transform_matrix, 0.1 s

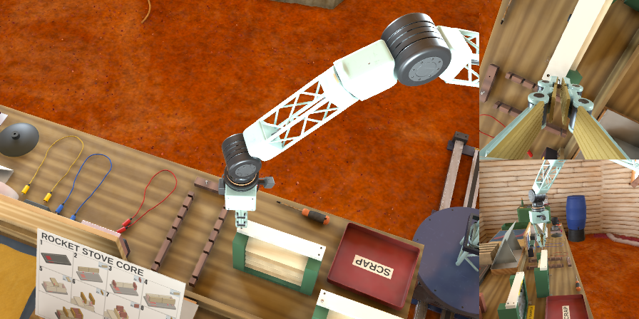R 826 555 269, 0 0 -100, -31 95 0, 7. Base. Camera 539 1312 1822, 20 -51 -84, -93 -36 0
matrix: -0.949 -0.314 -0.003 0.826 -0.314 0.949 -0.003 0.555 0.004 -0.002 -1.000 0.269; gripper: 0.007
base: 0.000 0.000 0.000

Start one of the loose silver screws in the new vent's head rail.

matrix: -0.951 -0.310 -0.005 0.827 -0.310 0.951 0.004 0.555 0.004 0.005 -1.000 0.268; gripper: 0.000
